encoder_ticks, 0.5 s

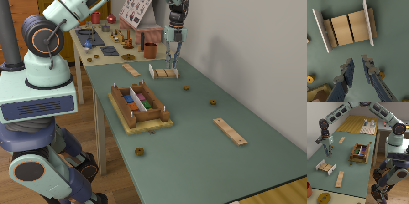R joints -7 51 22 75 -20 60 -49, 591 211 95, -2 -1 -100, 99 -15 -2, 22. Torso joints 372. Base. Camera 39 -813 564, 36 78 -51, 92 -38 6
1963,2625,2302,2897,1822,2726,1495,22,372,0,0,2048

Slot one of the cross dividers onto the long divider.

1891,2760,2288,2636,1819,2829,1505,22,372,0,0,2048
